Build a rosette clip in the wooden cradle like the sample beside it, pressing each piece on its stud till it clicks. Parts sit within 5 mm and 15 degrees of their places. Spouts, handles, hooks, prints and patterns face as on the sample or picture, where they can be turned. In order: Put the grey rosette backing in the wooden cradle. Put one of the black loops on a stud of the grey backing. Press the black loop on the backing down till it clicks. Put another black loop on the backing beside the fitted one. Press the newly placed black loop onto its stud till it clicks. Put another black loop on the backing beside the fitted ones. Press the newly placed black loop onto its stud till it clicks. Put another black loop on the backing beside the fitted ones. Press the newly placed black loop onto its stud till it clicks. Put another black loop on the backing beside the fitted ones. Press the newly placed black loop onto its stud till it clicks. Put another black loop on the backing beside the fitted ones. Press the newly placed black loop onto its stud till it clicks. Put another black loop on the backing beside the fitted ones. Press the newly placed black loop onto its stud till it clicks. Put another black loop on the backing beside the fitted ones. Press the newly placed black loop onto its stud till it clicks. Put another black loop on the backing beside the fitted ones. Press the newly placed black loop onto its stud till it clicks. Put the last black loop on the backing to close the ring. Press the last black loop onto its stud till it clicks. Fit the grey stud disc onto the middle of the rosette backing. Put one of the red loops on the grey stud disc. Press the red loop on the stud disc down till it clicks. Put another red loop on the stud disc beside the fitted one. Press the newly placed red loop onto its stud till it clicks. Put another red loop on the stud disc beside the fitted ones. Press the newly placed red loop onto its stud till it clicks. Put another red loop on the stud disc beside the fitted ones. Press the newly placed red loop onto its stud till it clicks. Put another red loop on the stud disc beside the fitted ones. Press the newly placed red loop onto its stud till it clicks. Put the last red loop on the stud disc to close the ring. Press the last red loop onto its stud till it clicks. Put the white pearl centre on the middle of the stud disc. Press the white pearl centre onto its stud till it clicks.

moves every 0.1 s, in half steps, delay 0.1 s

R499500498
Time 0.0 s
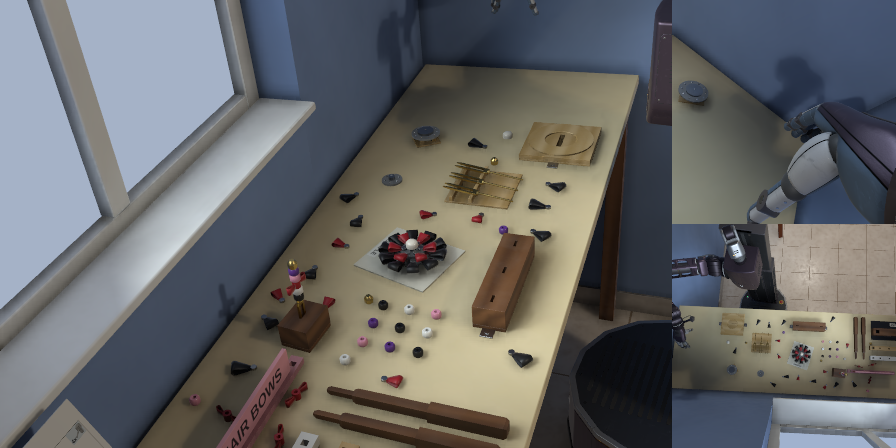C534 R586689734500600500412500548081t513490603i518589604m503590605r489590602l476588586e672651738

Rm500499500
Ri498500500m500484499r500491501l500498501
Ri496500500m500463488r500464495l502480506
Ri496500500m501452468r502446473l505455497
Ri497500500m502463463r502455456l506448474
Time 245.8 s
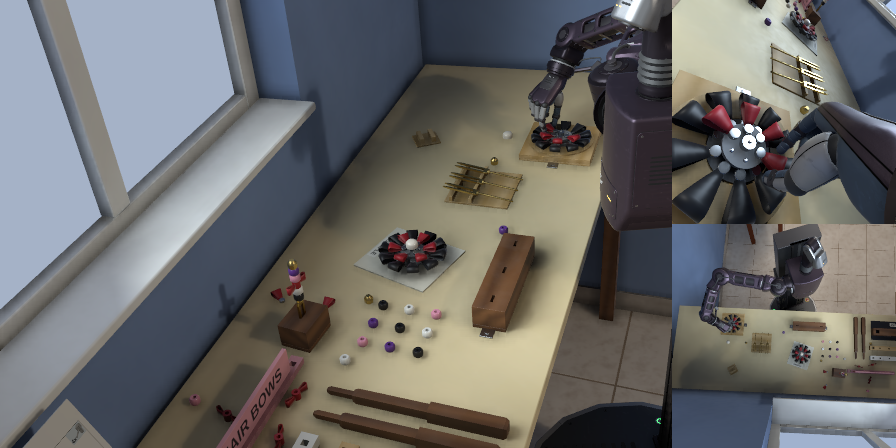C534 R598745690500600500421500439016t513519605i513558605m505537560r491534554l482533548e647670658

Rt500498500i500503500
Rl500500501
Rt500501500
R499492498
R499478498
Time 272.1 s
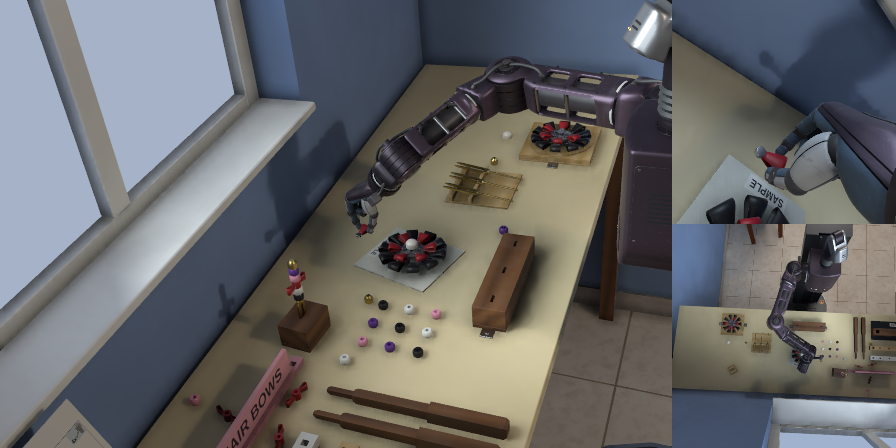C534 R487737594498600501423498564007t513524604i513551605m505537560r492534553l482533548e564679613

R582494587499516498500
R581496585502516499500
R583496584502516499500
R587496583499516498500
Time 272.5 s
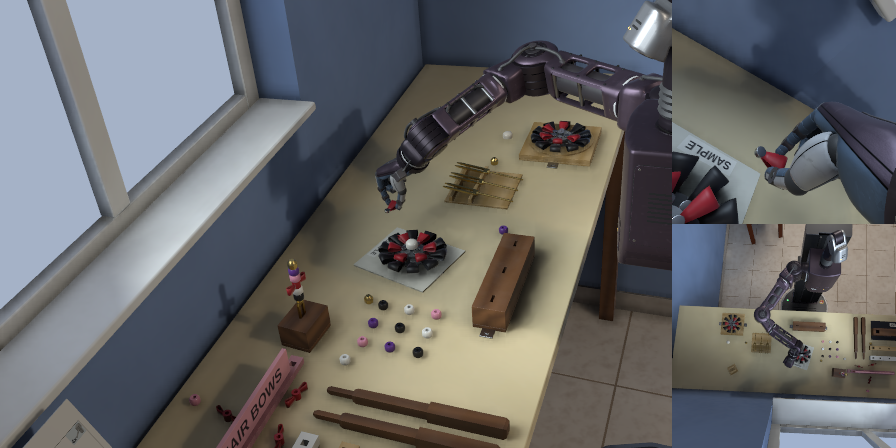C534 R502736612498600501430498572007t513524604i513551605m505537560r492534553l482533548e579678626

R589496582499516498500
R590496579499516498500
R589498578502516499500
R591498577500516500500
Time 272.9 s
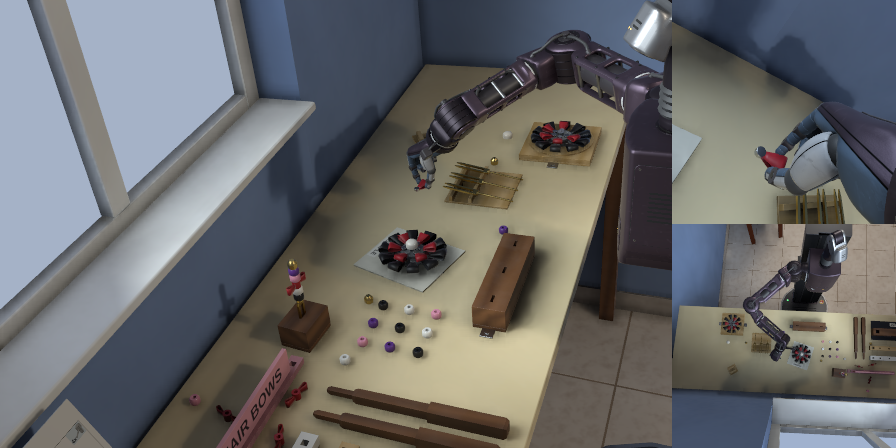C534 R521735630499600501439499579007t513524604i513551605m505537560r492534553l482533548e596678635

R593498576499516498500
R593498576499516498500
R593500572499516498500
R595500571500518500500
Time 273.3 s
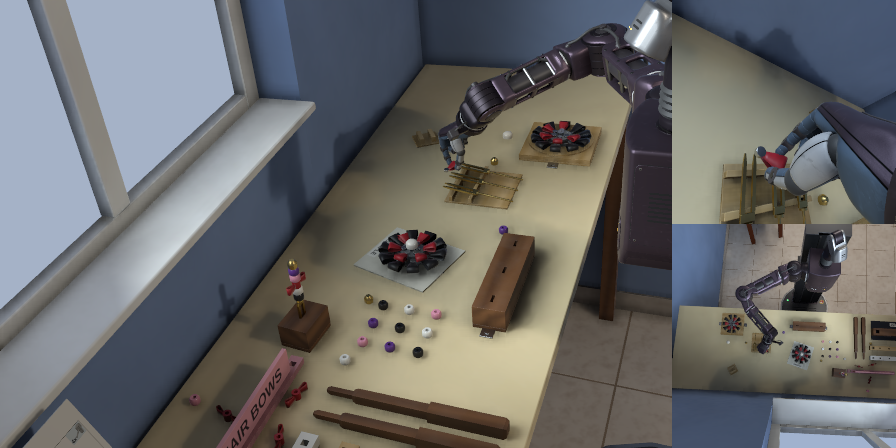C534 R539735645499600501448499585007t513524604i513551605m505537560r492534553l482533548e615679639

R597500570500516500500
R597500570502516499500
R598500568501516497500
R599500565501516497500e584492484
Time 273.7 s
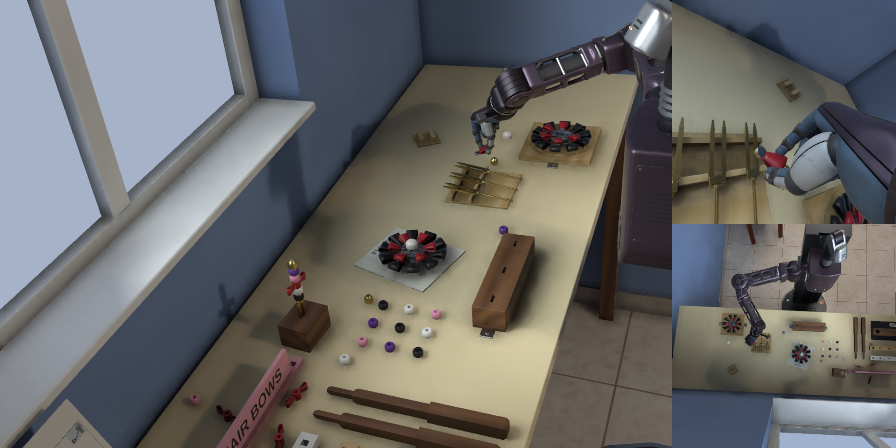C534 R555736657499600500456499590007t513524604i513551605m505537560r492534553l482533548e633679639

R600502563500516500500e580498479
R600502561500516500500e576504474
R602504560500518500500
R605502557500516500500
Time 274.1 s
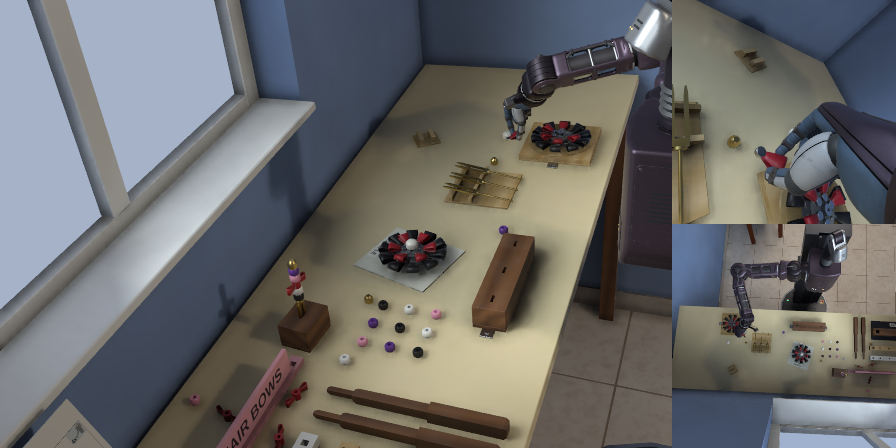C534 R577736671500600500468500595007t513524604i513551605m505537560r492534553l482533548e649679635

R608504553500516500500
R607508547499516498500
R610512542499518498500
R600520533500516500500
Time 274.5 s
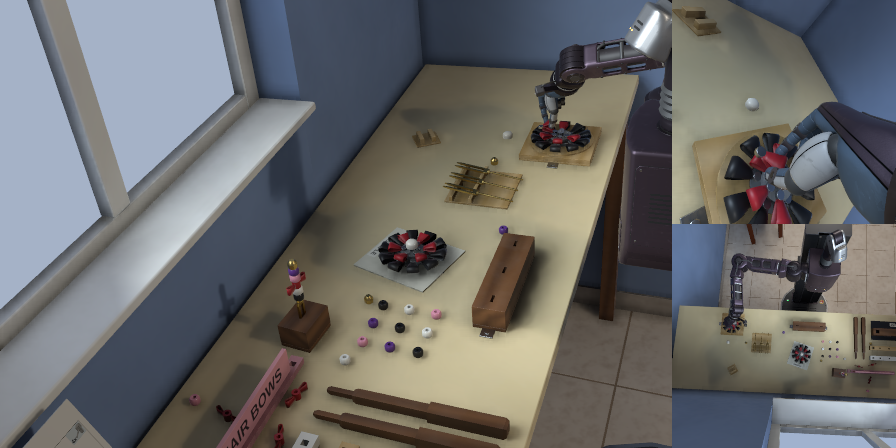C534 R598737682500600500478500598007t513524604i513551605m505537560r492534553l482533548e662679629

R580528519500512500500
R550526507502508499500
R522514500
hold
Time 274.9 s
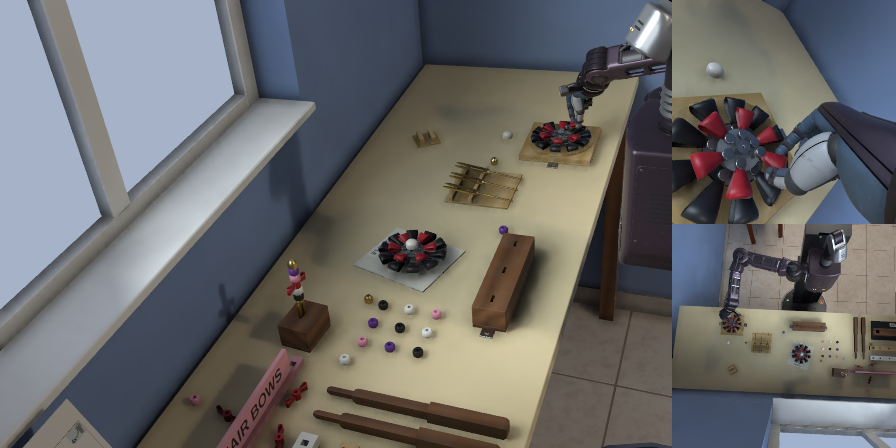C534 R613742686500600500486500599007t513524604i513551605m505537560r492534553l482533548e669678624

hold
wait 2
R496500500
Rt501503500m500500499
hold
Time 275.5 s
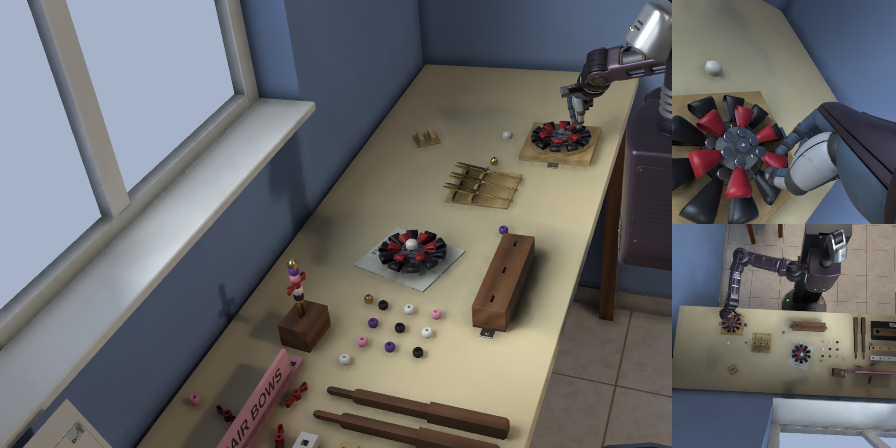C534 R613742686500600500486500599007t513524604i513551605m505537560r492534553l482533548e669678624

R497498497
hold
hold
R497504499500496500500
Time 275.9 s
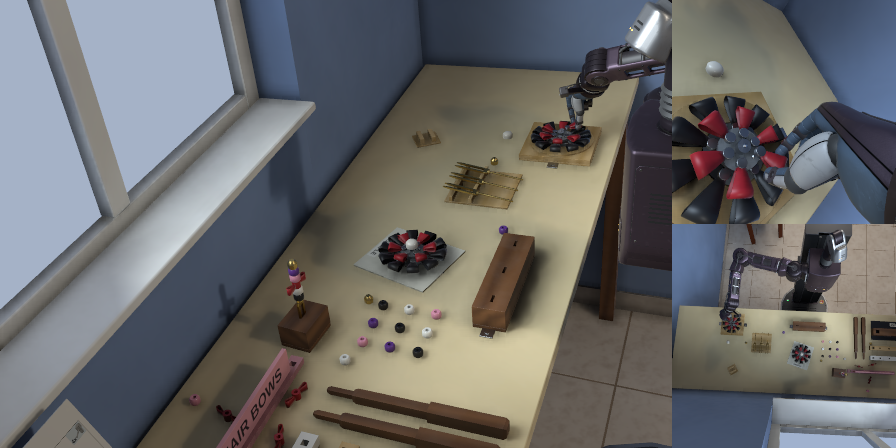C534 R612742686500600500486500599008t513524605i513551605m505537559r492534553l482533548e669678624

R497510497500494500500
R499514496
R499512496
R497508499
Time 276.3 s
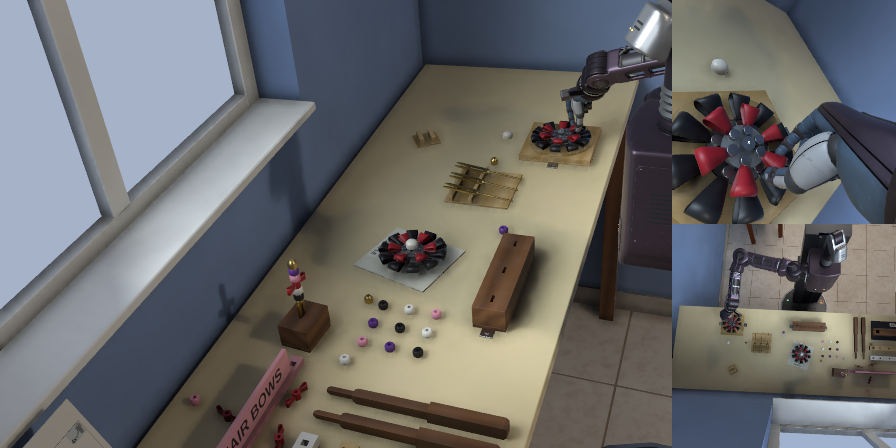C534 R612744685500600500483500599008t513524605i513551605m505537559r492534553l482533548e668678624

R497504499
Rt500504499i500498500
R499500498
hold
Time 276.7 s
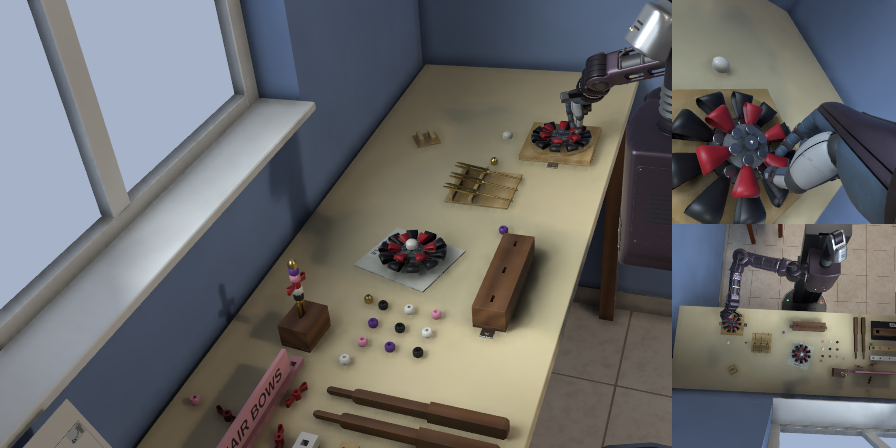C534 R612745685500600500483500599007t513524605i513550605m505537559r492534553l482533548e668678625

hold
Rt500502499
Rt500501500i500499500
Rt500499500i500501500
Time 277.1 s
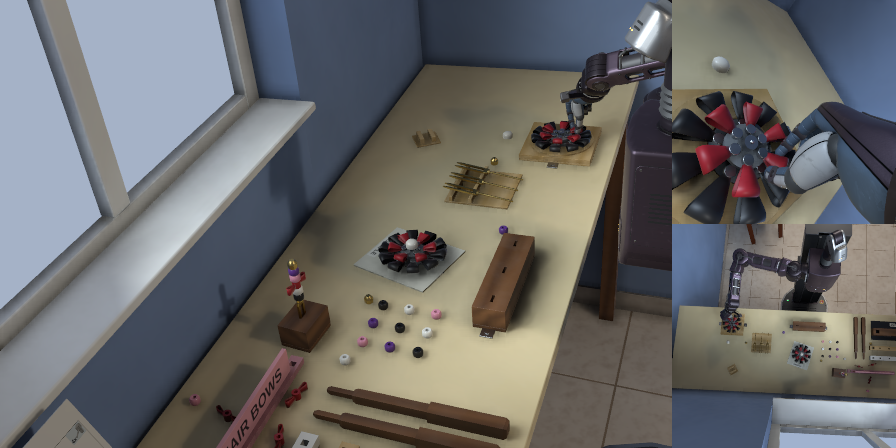C534 R612745685500600500483500599007t513525604i513551606m505537559r492534553l482533548e668678625

Rt500497500i500503500
Rt500495500i499506500
Rt500489500i500513500m500500501r500500501l500500501
Rt500493500i500511500m500500502r500500502
